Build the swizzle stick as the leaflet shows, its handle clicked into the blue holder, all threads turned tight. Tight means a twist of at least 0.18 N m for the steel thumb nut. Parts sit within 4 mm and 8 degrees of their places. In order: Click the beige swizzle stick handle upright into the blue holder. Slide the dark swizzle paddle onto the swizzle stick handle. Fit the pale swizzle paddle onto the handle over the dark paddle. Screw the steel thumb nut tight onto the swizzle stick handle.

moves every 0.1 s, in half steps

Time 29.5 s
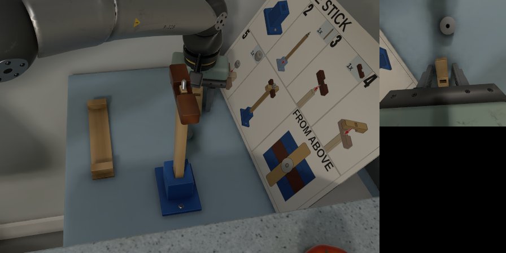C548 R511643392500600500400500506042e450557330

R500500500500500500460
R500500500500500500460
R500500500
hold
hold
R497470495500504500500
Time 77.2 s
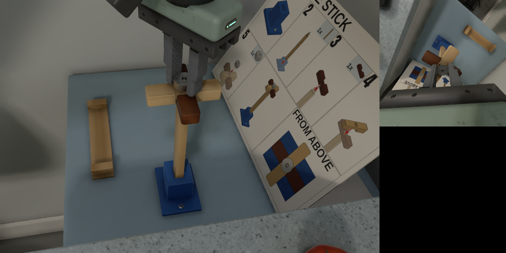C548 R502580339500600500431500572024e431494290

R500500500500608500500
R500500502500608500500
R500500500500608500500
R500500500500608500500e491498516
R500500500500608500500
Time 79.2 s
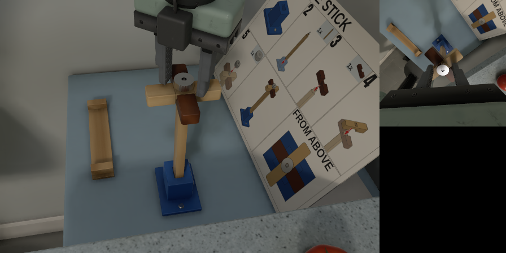C548 R502580339500600500595500469042e423492305

R500500500500396500500
R500500500500396500500
R500500500500394500500
R500500500500396500500
R500500500500396500500
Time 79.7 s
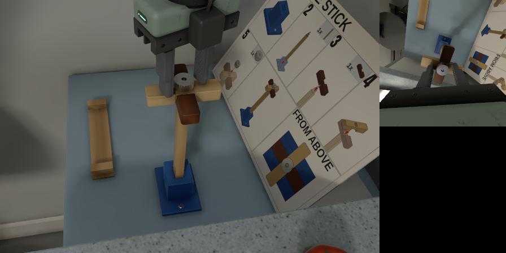C548 R502580339500600500577500563042e426492300

R500500500500396500500
R500500500500396500500
R500500500500396500500
R500500500500396500500
R500500500500396500500e517506474
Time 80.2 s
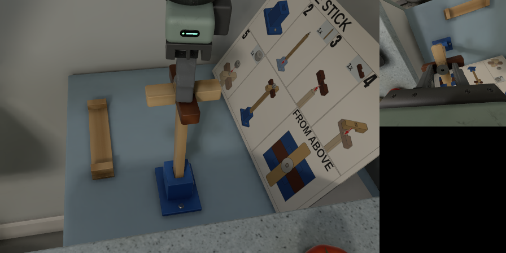C548 R502580339500600500498500600042e428493294

R500500500500396500500
R500500498500396500500
R498500500500396500500
R500500500500396500500
R502500500500396500500
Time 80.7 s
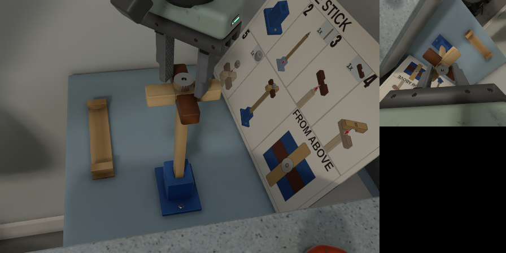C548 R502580339500600500410500543042e432494288

R500500500500396500500
R500500500500394500500
R500500500500394500500
R500500500500396500500e518516473
R500500500500396500500
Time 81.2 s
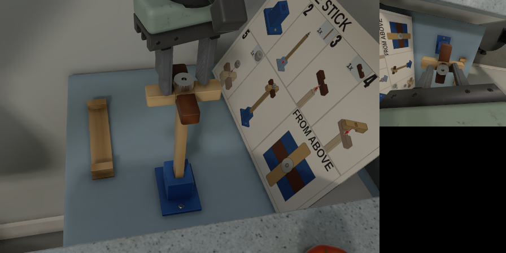C548 R502580339500600500415500447042e436498281

R500500500500396500500
R500500502500396500500
R500500500500404500500
R502500498500442500500
R500500500502480500500
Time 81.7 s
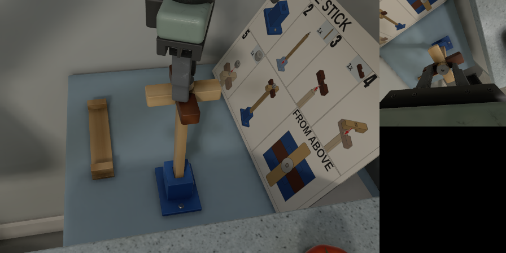C548 R502579339500600500485500401042e440501276

hold
R500500500500500500460
R500500500500502500460
R500500500500502500463
hold
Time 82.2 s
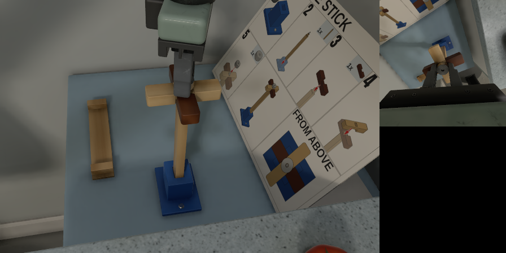C548 R502579339500600500486500401025e440501276

hold
hold
R500500500500544500500
R500500500500588500500
R500500500498602500500
R500500500498602500500e488488521
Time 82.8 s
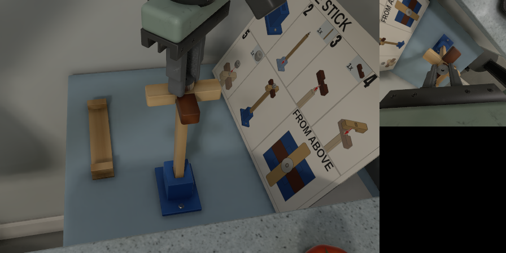C548 R502579339500600500438500422025e437499280

R500500500500602500500
R500500500500604500500
R500500502500604500500
R500500500500604500500
R500500500500604500500
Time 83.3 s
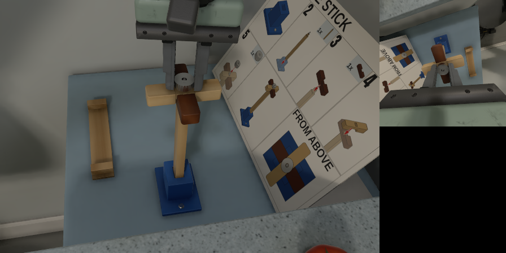C548 R502580339500600500400500499025e433495286

R500502500500604500500
R500502500500602500500
R500502500500602500500
R500502502500604502500
R500502502500604502500
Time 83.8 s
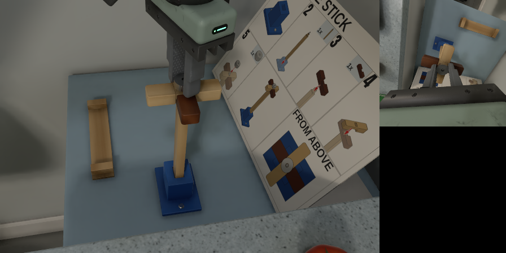C548 R502580339500600500454500589025e430493292

R500502500500604500500e491498516
R500502500500604500500
R500502500500604500500
R500502502500602500500
R500502500500602500500
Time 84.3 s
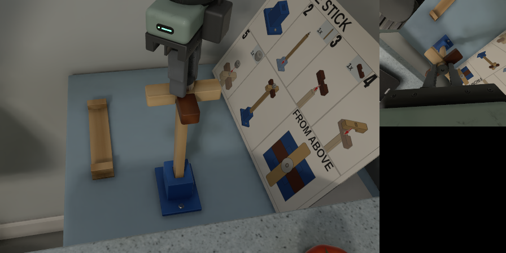C548 R502580339500600500549500587025e427492298

R500502500500604500500
R500502500500604500500
R500502500500604500500
R500502500500604500500
R500502500500602500500
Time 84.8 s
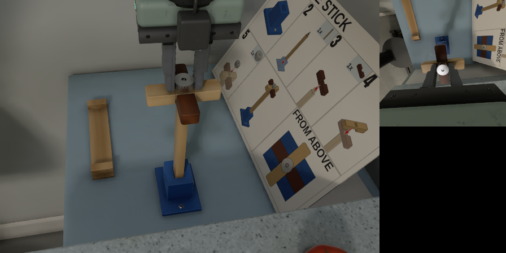C548 R502580339500600500599500517025e424492304

R500500500500586500500
R500500500500568500500
R500500500500562500500
R500500500500556500500e499502506
R500500500500534500500
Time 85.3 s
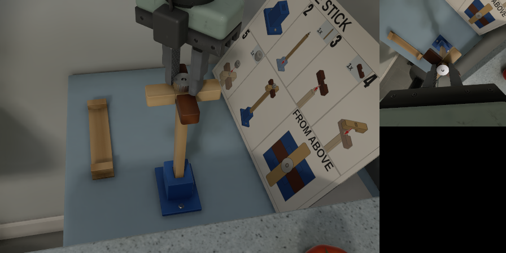C548 R502580339500600500582500443025e422492307

hold
hold
R500500500500500500520
hold
hold
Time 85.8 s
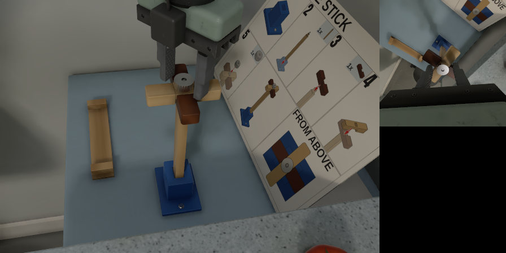C548 R502580339500600500580500439044e422492307

hold
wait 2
R500500500500500500460
R500500500500500500460
R500500500500500500464
hold
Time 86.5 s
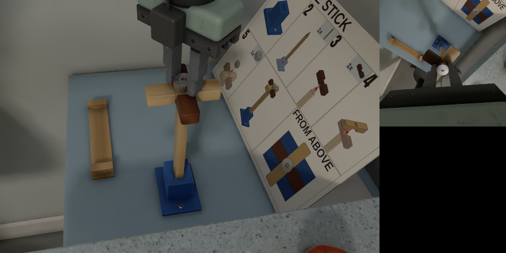C548 R502580339500600500580500439024e422492307

R500500500500506500500
R500500500500518500500
R500500500500520500500
hold
hold
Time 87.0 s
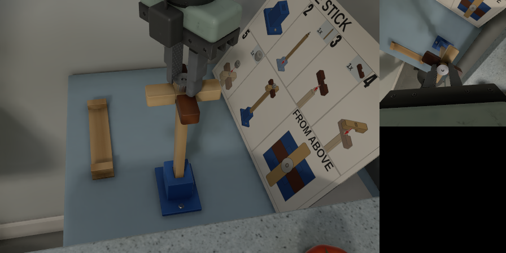C548 R502580339500600500573500432024e422492308

hold
R500500500500502500520
hold
hold
hold
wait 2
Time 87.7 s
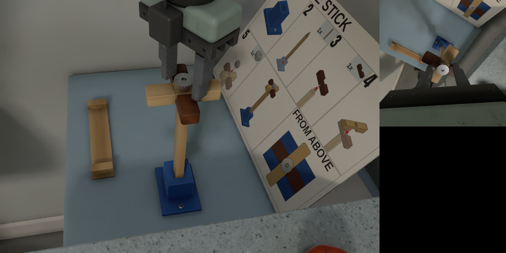C548 R502580339500600500573500431044e422492308

R500480500500500500504
R500460500500500500512
R500442500
R500434500498500500504
R500442500
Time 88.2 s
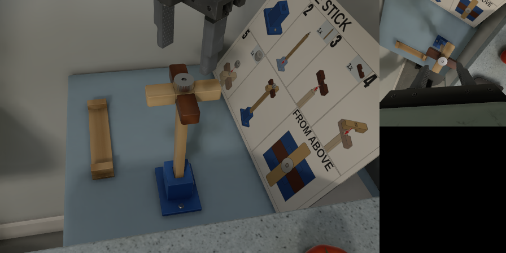C548 R502568339500600500573500431060e419490307

R500458500
R500480500
R500494500
hold
hold
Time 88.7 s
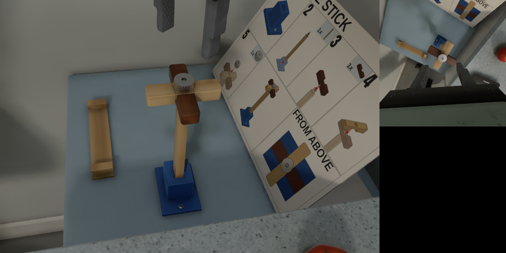C548 R502562339500600500573500431060e419490306

hold
hold
hold
hold
